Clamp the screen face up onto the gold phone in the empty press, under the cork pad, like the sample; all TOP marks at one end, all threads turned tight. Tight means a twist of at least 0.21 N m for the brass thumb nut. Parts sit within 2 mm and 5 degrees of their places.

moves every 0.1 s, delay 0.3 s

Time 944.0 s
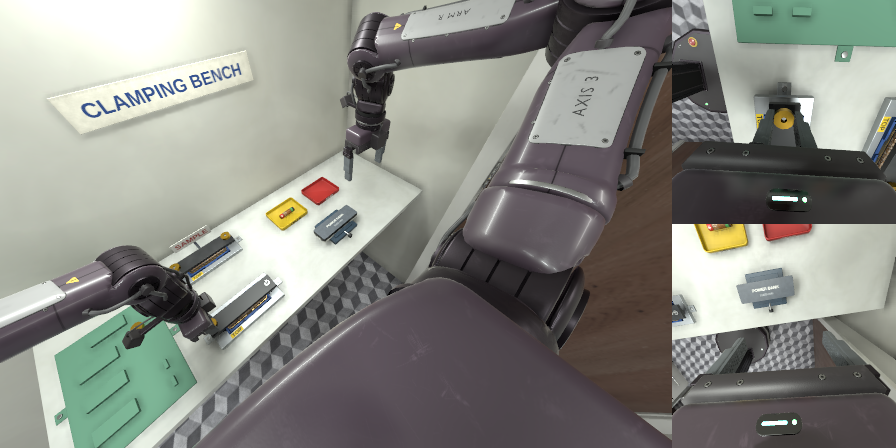C552 R521598375500600500574500567110e572508322 L422653286500600500451500587027e392545229

L500501500500560500500
L500501500500560500500
L500501500500559500500e505494506
L500501500500559500500e502500503
L500501500501560500500e501502502
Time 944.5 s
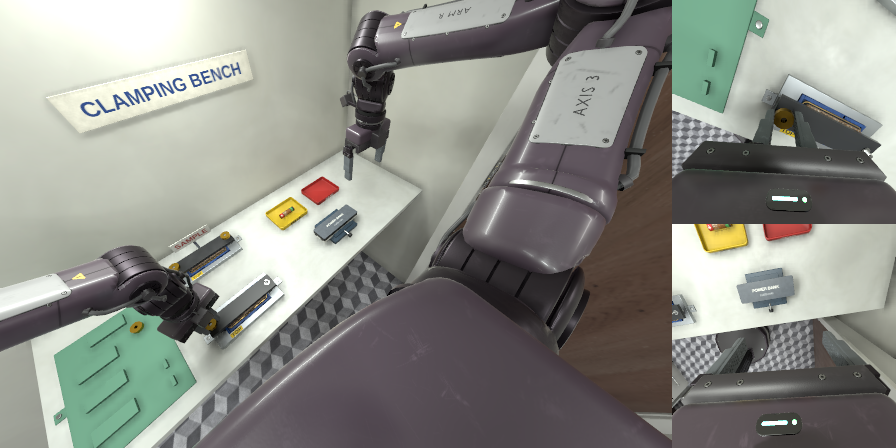C552 R521598375500600500574500567110e572508322 L422653286500600500557500582027e396537234

L500501500501560500500e501502502
L501501499500559500500e500503501
L501501499500559500500e500503501
L501501499500559500500e501501502
L501501499500560500500e501501502
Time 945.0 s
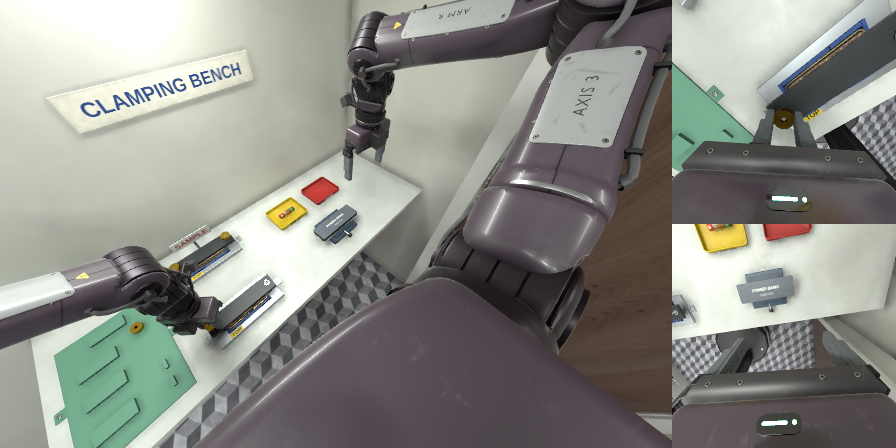C552 R521598375500600500574500567110e572508322 L422653286500600500599500484027e397536234

L501501499500560499500e501502502
L501501499500559499500e501502502
L500501499500556500510
L500501499500541500500
L500501499500523500500
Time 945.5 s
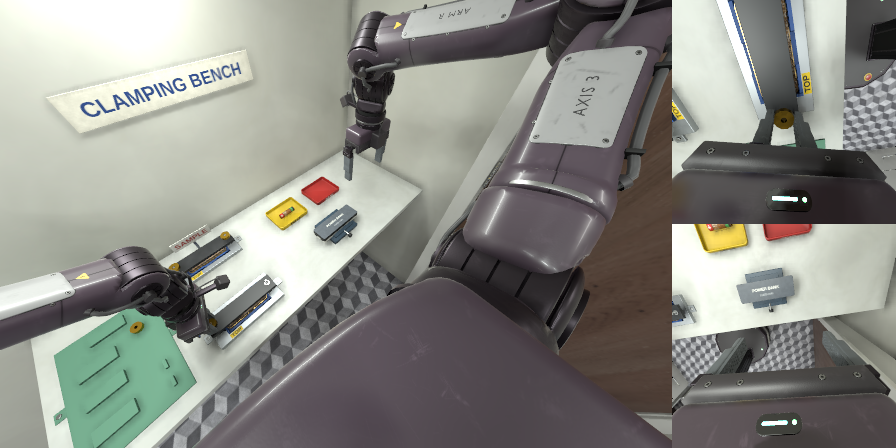C552 R521598375500600500574500567110e572508322 L422653286500600500529500404027e397536234

L500501499500510500500
hold
hold
hold
hold
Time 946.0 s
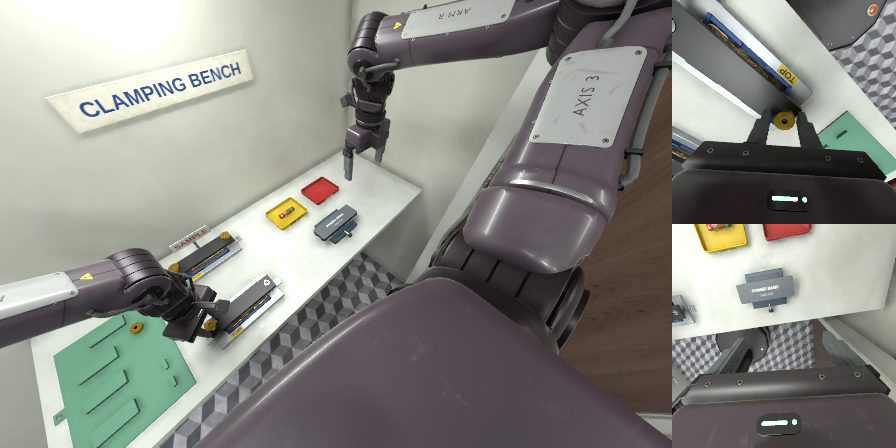C552 R521598375500600500574500567110e572508322 L422654286500600500487500401037e398534235

hold
hold
L500499499500475500500
L500499499500450500500
L500500498500441499500
L500500498501441500500
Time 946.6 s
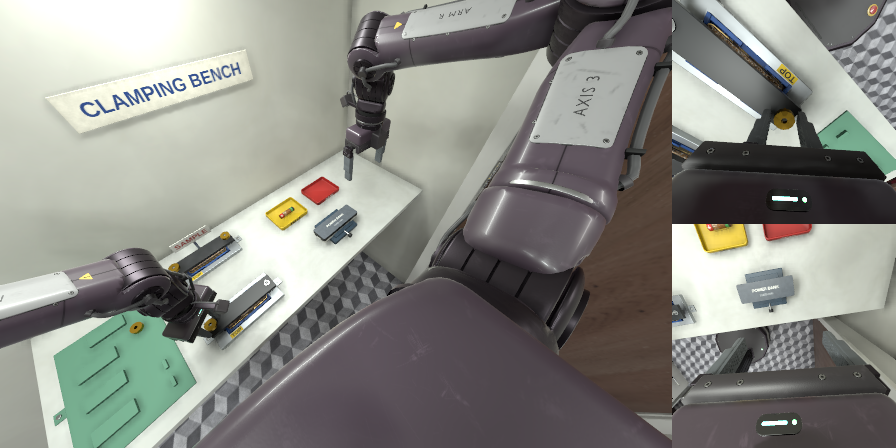C552 R521598375500600500574500567110e572508322 L422653286500600500492500400037e398535235

L500499498500441500500
L500499499500441500500
L500499499500440500500e496515495
L500499499500440500500
L500499499500441500500
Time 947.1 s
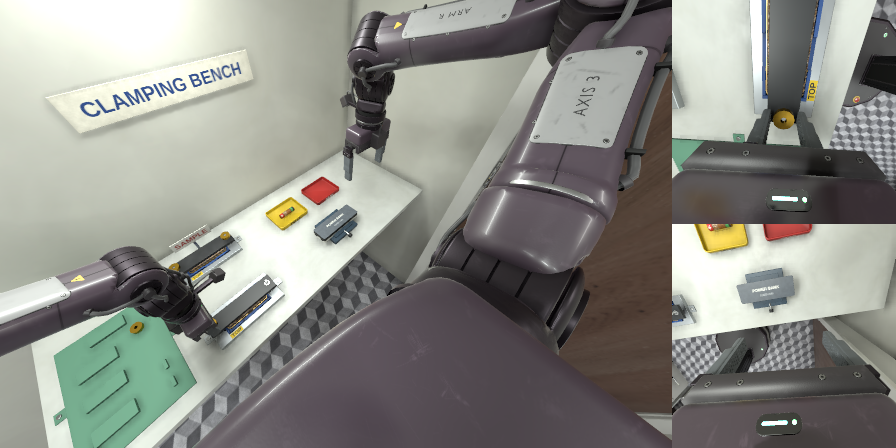C552 R521598375500600500574500567110e572508322 L422653286500600500585500448037e393545230

L499499499500441501500
L499500498500441501500e499513498
L500500498500441500500
L501499499500441500500
L500499499500441500500
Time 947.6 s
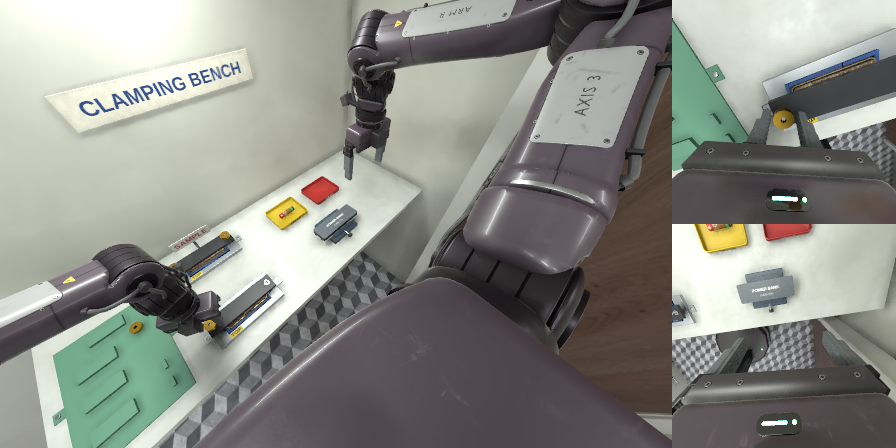C552 R521597375500600500574500567110e572508322 L422653286500600500584500555037e391552227

L500500499500441500500e500506499
L500500498500440500500e501500502
L500499499500441500500e501499502
L500499499500441500500e501500502
L500500499500441500500e501504501
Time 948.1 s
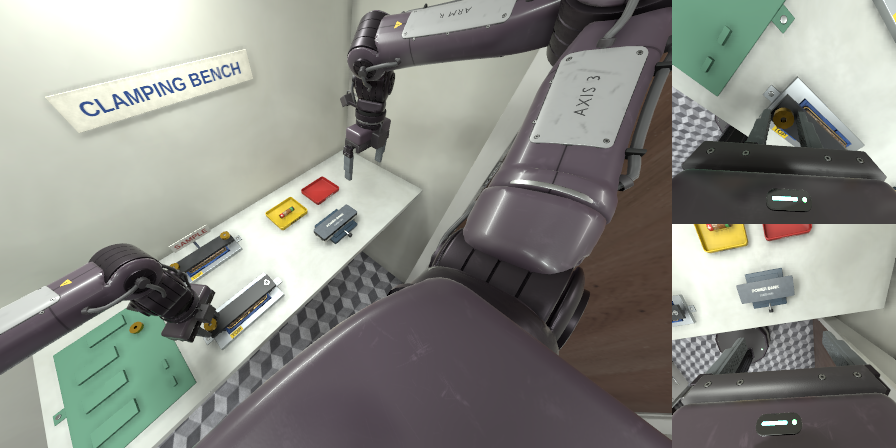C552 R521597375500600500574500567110e572508322 L422653286500600500488500599037e391557225

L500499498500440500500e501501502
L500499498500440500500e501500502
L501499499500441500500e501500502
L500500499500441500500e501504501
L500500499500444500463
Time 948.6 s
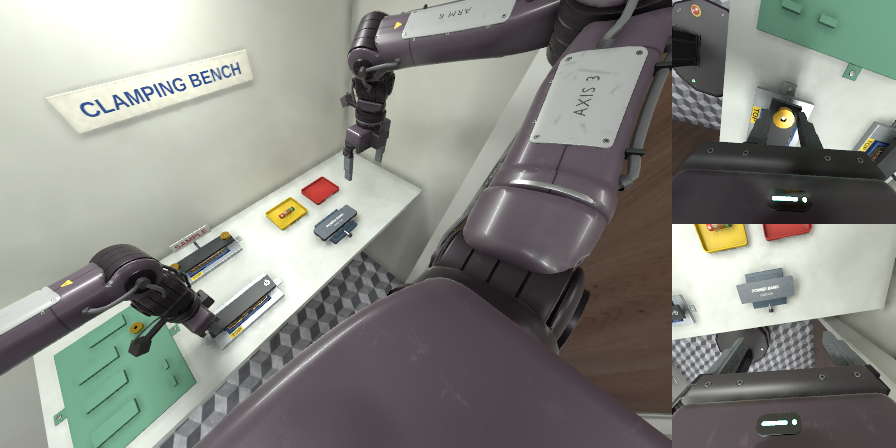C552 R521598375500600500574500567110e572508322 L422653286500600500405500531037e391557225

L500500498500459500500
L500499498500477500500
L500499499500490500500
hold
hold
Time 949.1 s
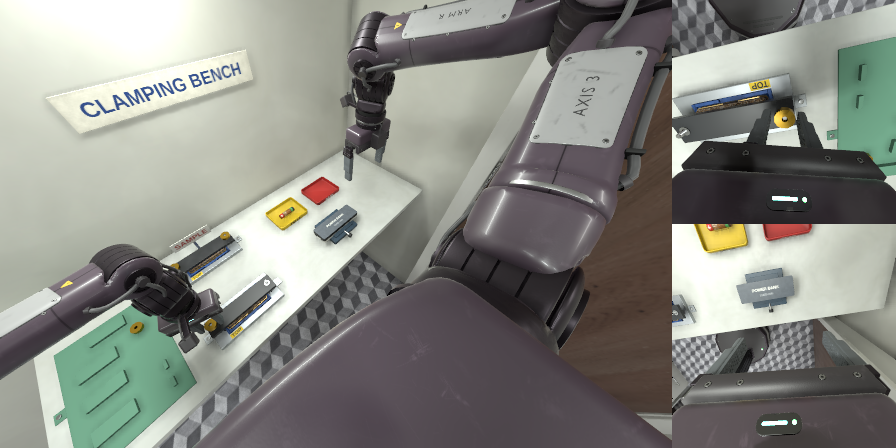C552 R521598375500600500574500567110e572508322 L422653286500600500418500443037e391561224

hold
hold
L500500499500525500500e500491503
L500500499500550500500
L500500499500559500500
L500500499500559500500e501486504
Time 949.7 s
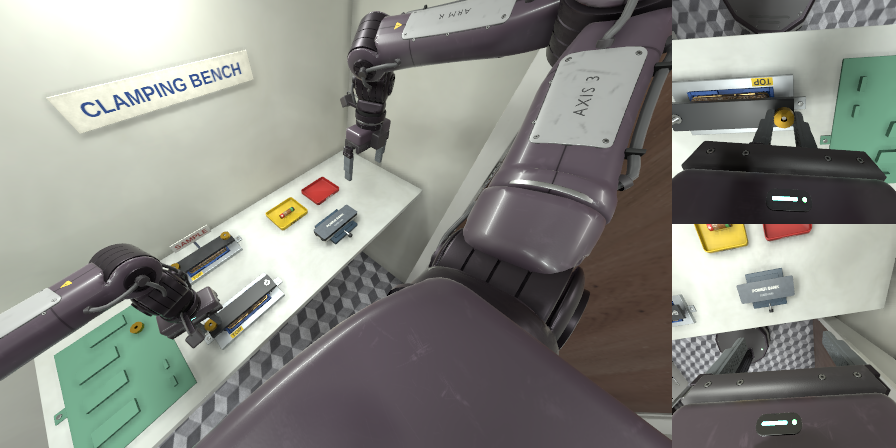C552 R522598375500600500574500567110e572508322 L422653286500600500413500451027e391559225

L500500499500559500500
L500500499500560500500
L500500499500560500500e503487507
L500500499500559500500
L500500499500559500500e503484506
